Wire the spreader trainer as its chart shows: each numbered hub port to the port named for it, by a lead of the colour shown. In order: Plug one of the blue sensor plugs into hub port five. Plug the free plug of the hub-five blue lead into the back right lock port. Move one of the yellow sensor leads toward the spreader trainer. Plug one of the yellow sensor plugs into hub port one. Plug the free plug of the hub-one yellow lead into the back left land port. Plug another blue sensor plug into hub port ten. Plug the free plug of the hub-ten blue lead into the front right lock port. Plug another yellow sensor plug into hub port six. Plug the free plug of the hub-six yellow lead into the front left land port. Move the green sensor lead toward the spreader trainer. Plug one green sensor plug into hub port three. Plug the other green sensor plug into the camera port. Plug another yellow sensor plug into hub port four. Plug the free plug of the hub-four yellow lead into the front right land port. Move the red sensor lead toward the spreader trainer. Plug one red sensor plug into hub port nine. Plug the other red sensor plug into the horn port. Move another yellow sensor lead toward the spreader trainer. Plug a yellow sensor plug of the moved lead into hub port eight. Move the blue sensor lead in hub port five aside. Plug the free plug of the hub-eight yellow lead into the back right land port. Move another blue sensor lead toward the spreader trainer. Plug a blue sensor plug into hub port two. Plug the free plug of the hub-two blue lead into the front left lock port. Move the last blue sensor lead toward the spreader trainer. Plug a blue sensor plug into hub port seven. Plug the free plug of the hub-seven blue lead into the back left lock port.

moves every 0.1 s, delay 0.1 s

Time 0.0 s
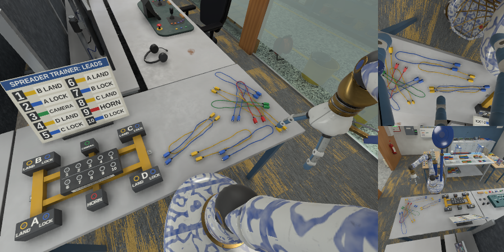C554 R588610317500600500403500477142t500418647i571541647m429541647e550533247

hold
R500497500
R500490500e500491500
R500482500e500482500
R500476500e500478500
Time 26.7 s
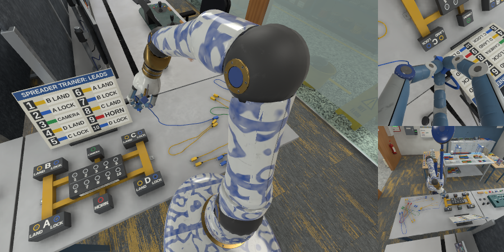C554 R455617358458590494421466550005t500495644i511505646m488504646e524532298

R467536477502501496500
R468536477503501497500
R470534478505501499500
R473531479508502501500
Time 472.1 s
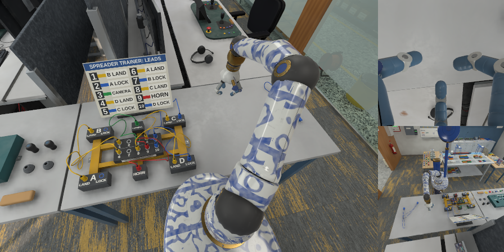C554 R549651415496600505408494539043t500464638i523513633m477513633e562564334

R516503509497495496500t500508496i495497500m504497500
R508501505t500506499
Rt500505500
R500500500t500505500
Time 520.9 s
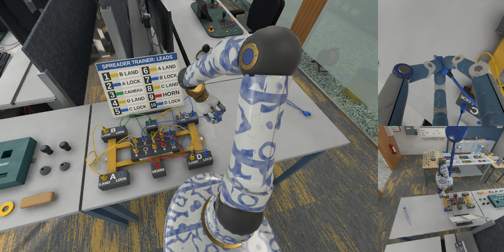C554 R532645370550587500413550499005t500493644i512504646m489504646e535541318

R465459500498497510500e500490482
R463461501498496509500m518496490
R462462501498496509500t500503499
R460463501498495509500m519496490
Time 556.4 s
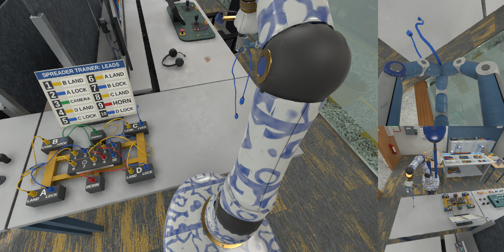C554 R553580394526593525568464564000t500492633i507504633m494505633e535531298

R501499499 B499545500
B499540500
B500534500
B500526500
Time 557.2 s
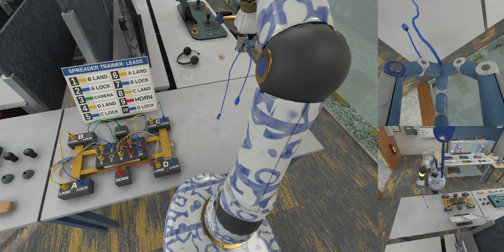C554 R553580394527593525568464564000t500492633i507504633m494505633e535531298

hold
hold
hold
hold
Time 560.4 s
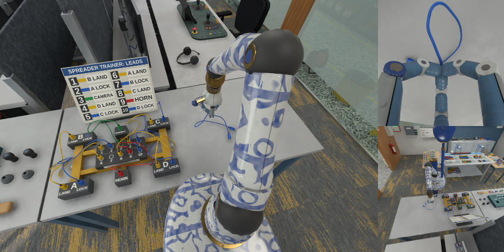C554 R525659385500600499495501600000t500492633i507504633m494505633e538545323

R473534506501487500500
R477531506501488501500
R480528506500490501500
R483524505500492500500
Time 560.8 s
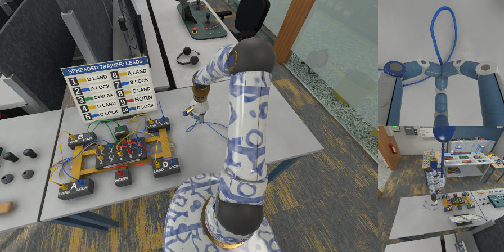C554 R513674388500600499476500597000t500492633i507504633m494504633e533554334

R486520504501493500500
R489515503501495500500
R492511502501496500500
R495508501
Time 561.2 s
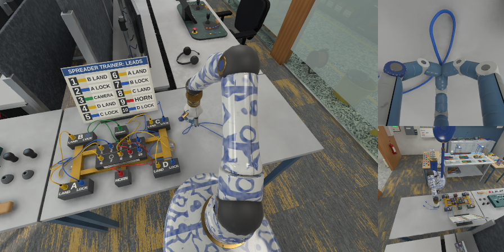C554 R507683390500600499466501594000t500492633i507504633m494504633e529561340

R497505501500498500500
hold
Ri487492489
hold
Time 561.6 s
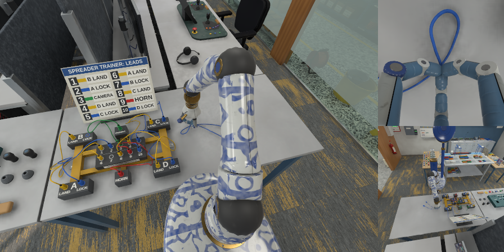C554 R505686390500600499463501593000t500492633i507504633m494504633e528563341

R500500500
hold
hold
hold
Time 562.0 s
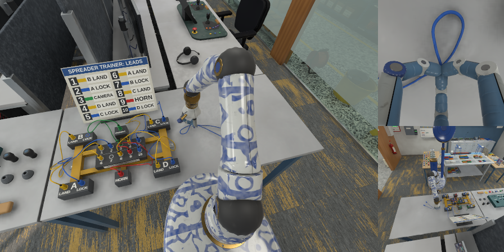C554 R505686390500600500463500593000t500492633i507504633m494504633e528563341

R499500500
hold
hold
hold
hold
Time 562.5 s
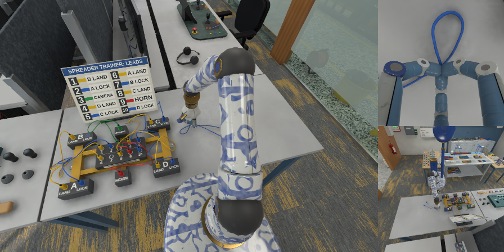C554 R505686390500600500463500593000t500492633i507504633m494504633e528563341

Rt500505498i491495495m509494495
Rt500488509i509505510m491505511
Rt500460518i539523518m461522519
Rt500435513i553531515m447530515
Rt500447505i551530504m448530503
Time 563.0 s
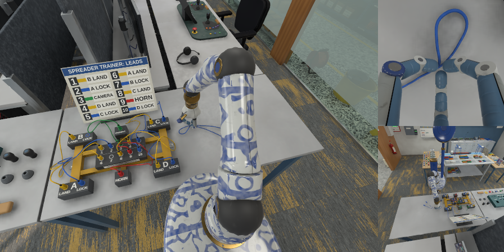C554 R505686390500600500463500593025t500478644i517510644m483510645e528563341

Rt500465496i532519495m468519495
Rt500484496i516509495m483510495
Ri507504497
Rt500496499
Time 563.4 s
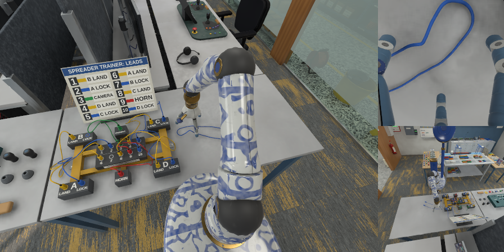C554 R505686390500600500463500593142t500421648i568539648m432540648e528563341

Rt500498499
R500497500t500506500i498499500m502499500
R500486500t500512500i493496500m507496500
R500472499t500512500i490494500m509494500
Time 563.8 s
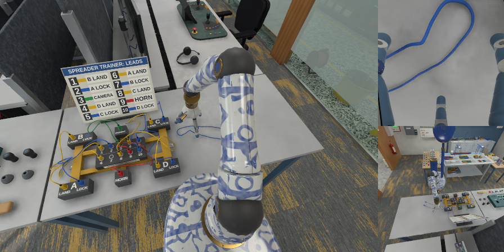C554 R505685390500600500463500593142t500419647i570541647m430541647e528563341

R502460498500498498500t500510499i491495499m508495499
R503456498499494496500t500507500i492495499m508495499
R506463497498490493500t500505500i491495500m509495500
R508475496498487491500t500505500i490494500m510494500
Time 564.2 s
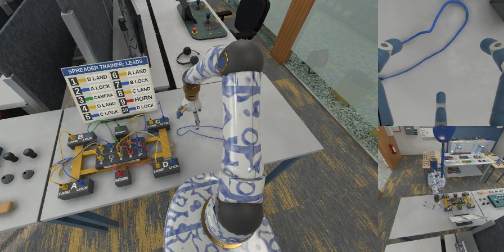C554 R505670390503600500459501591119t500433647i558534647m441534647e529554334

R509483496497486489500t500505500i490494500m510494500
R509487495496485489500t500507500i490494500m510495500
R509490495495485489500t500507500i490494500m510494500e495500500
R509492495495486489500t500508500i490494500m510494500
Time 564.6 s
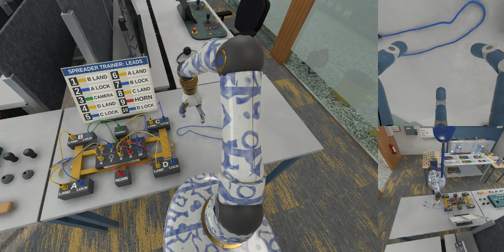C554 R510661388517598498442512581096t500440647i547527647m453527647e526551330

R509494496495486489500t500508500i490494500m510494500
R509495495494486489500t500508500i490494500m510494500
R509495495494486489500t500508500i489494500m511494500
R509495495493487490500t500511500i489494500m511494500
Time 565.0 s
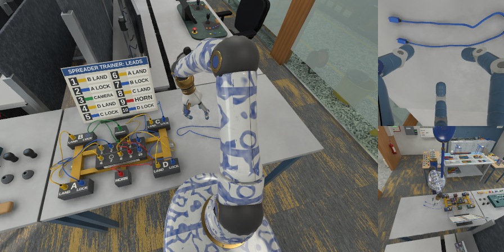C554 R514658386533594496429528565071t500450647i535520647m465520647e524551331

R509496495492487490500t500512500i489494500m511494500
R509496495492487489500t500512500i489494500m511494500
R509496495492487489500t500512500i495497500m505497500
R509496495491487490500t500513500i495497500m505497500
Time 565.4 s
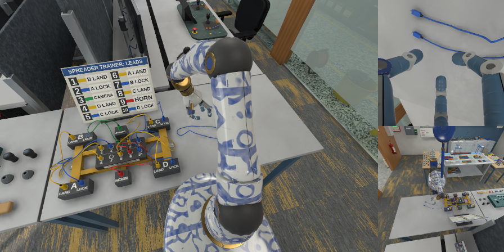C554 R518656383548587494424545546042t500464647i522513647m478513647e521552331

R509496495490488490500t500513500
R509496495490489490500t500503499i493496498m507496498
R508497495491490491500t500502500i499499500m501499500
R508497496492491492500t500502500
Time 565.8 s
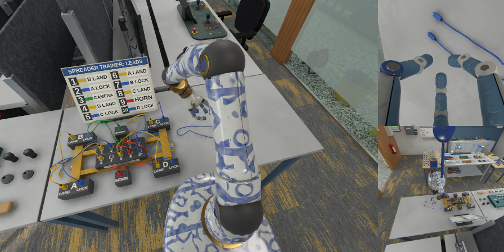C554 R523654381562578492425561525025t500478647i517510647m483510647e518554333

R506497497493493494500m498501500
R504498498495495495500i501501500
hold
R501500499499499499500
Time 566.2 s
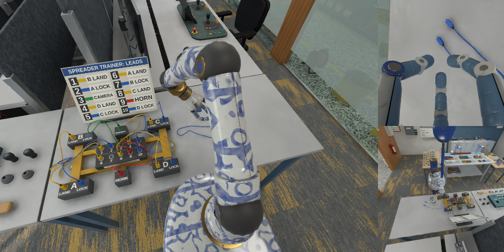C554 R525653380569571492429570510024t500480647i517509647m483510646e516556333

hold
hold
R506508498500502500500
R513517495500504500500
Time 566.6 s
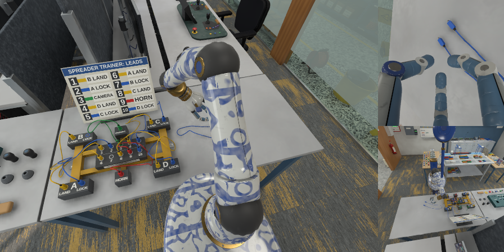C554 R526653380570571492430571508024t500480647i517510647m483510646e516556334

R520526492500505500500
R524533490500506501500
R526536489500507501500
R527536489500507500500e512517514
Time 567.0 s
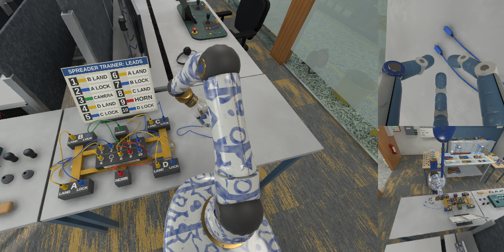C554 R534664376569571486430571513024t500480647i517510647m483510646e518560337

R526534489501506500500
R523530490501505500500
R518523492500504500500
R512517495500503500500
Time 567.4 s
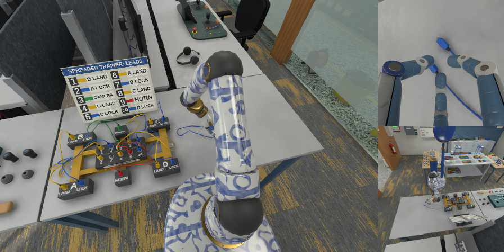C554 R544678372568571480432571520024t500480647i517510647m483510646e522567343

R506509498
R502502499
hold
hold
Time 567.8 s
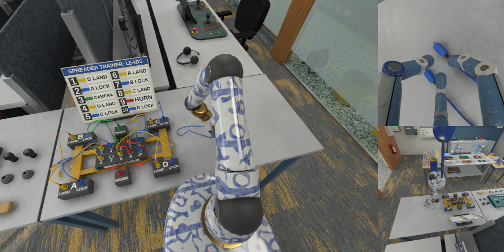C554 R548683370567571478433571522024t500480647i517510647m483510646e523570345

R507503497
R515506494
R517508493
R515508495
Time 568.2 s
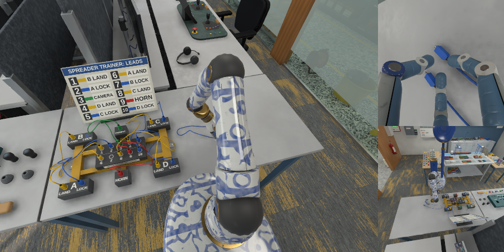C554 R551684369567571478433571522024t500480647i517510647m483510646e525570345

R511509496
R507510497
R504510498
R502509499
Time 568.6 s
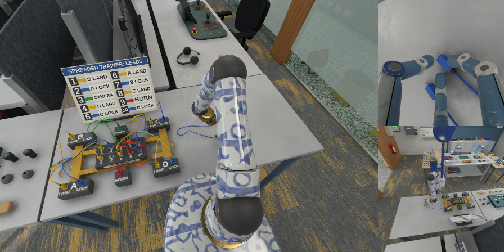C554 R556688367567571478433571522024t500480647i517510647m483510646e526571346

R501505500
Rm500502501
Ri501504501m500503502
Rm499504502
Rt500503500i498503501m501503501
Rt500505500i496501501m504501501
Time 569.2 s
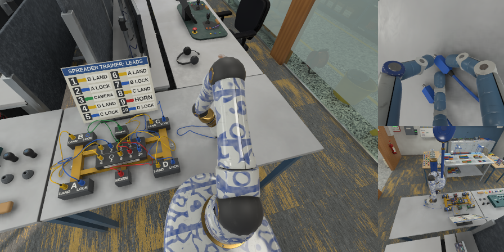C554 R556690367567571479433571522021t500480647i517507646m484507646e526573347

Rt500505500m504500501
Rt500505500i496500501m504500501
Rt500505500i496500501m504500501
Rt500505500i500503500m500503500
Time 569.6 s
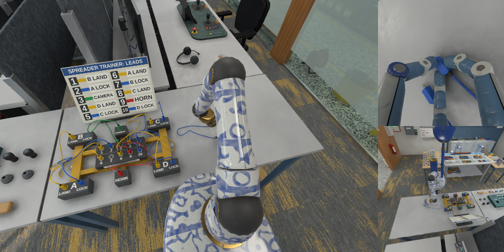C554 R557690367567571479433571522013t500485647i514505646m487505646e526573347

Rt500505500
Rt500501499i497501499m503501499
Rt500504497i491497497m509497497
Rt500508495i485494494m515493494
R500500500t500511494i483493491m517492491
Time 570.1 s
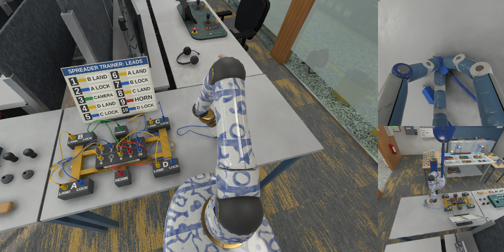C554 R557690367567571479433571522008t500490646i513505646m488505646e526573347

R500493500m517493491
R500485500i483494491
R500480500t500506497m517494490
R500479500i483494490
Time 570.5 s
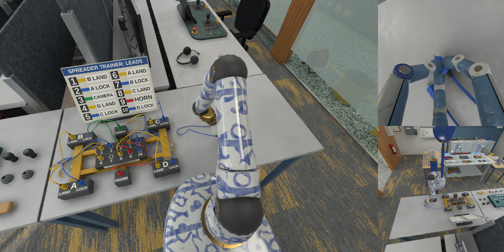C554 R557686367567571479433571522005t500493644i512504646m488504646e526570346

R500480500m518494490
R500483500
R500490500
hold
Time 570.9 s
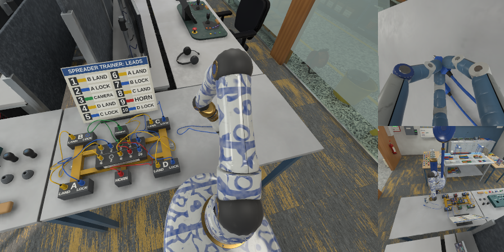C554 R556678367567571479432570522005t500493644i512504646m488504646e527564342

R500500500499501500500
hold
hold
R492489498501500503500t500505498i482495490m518495490e505488492
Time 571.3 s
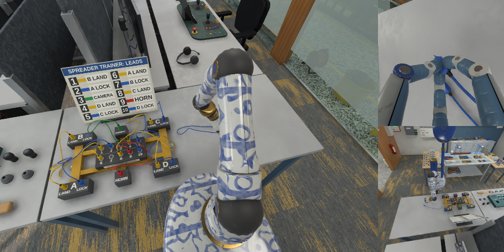C554 R556678367567571478433571522005t500493644i512504646m488504646e527564342

R483477496503500507500
R476467494503500510500
R471462494503501512500
R468460494503501513500
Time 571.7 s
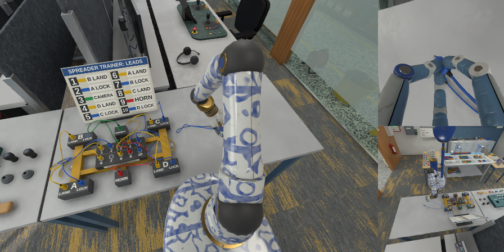C554 R548668365559579481425562524005t500493645i512504646m488504646e529555335

R466459493503501513500i482496491m519496490
R463462492502501513500
R459466491502501514500
R456472491502501514500t500504498i482495490
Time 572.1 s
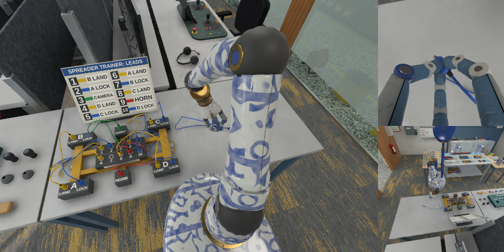C554 R532652362543589485415545528005t500494645i512505646m489505646e531542320

R454477490502502514500
R451482490502502514500t500503498
R450487490502501513500i481496490m519496489
R448491489502501513500
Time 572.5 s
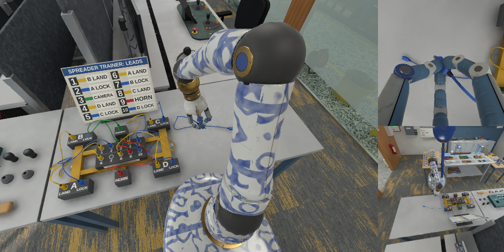C554 R512643358524596488409527531005t500493645i512505646m489505646e529536309

R448494489501501513500t500503499
R448496489501501513500
R448497490501501513500
R448497490502501513500m520496489
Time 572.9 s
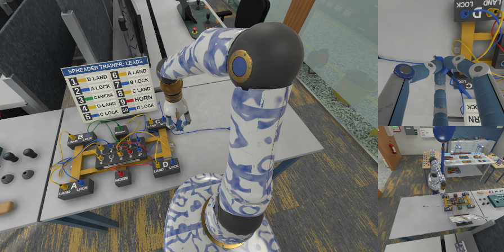C554 R489641353507599491406510532005t500493645i512505646m489505646e527534306

R448497489503501514500t500502499
R448497489503501514500i481495489e498500500
R448497489504501514500
R448498490504501514500
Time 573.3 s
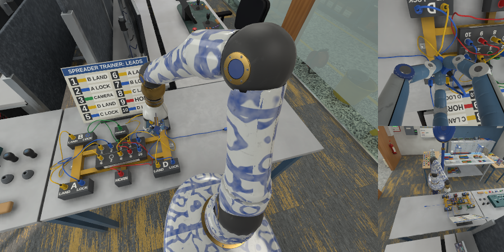C554 R467640349489599495406491534005t500493645i512505646m489505646e524534305

R448498489505501514500
R448498489505502514500
R448498488505501514500
R448498489505501514500i480496489
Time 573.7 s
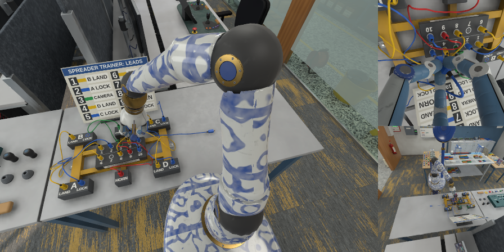C554 R444639345470595502410471534005t500493645i512505646m489505646e520535306

R449500489505501514500t500501499
R452506490505501514500m521496488
R457513491506501514500
R466522493506502514500
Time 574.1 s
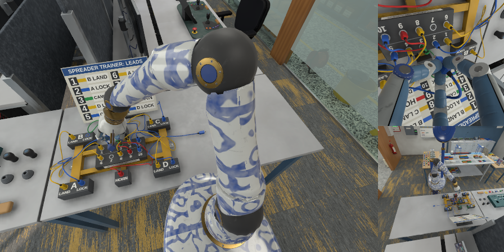C554 R423640341453588510418452532006t500493645i512505646m489505646e513537308

R477529494506502512500
R488533496505501509500
R495534498504501506500
R499535500503501504500
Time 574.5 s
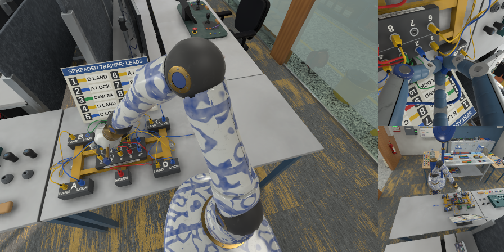C554 R414652339441579517427439529006t500493645i512505646m489505646e503542311

R500534500503501503500
R501531500
R501526500502500501500
R501515500501500501500
